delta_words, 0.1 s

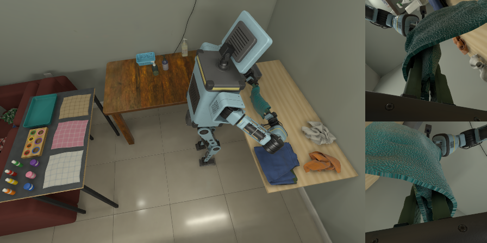R 621 1242 938, -15 2 99, -76 -64 -10, 15. L 589 1246 1132, 16 3 -99, 75 65 14, 13. Base. Camera 2207, -3 83 55, 100 4 0

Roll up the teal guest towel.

R right 1 down 3 tipnear 1 tipleft 6 close 7 L right 1 down 3 tipnear 1 tipleft 6 close 6 B500500500
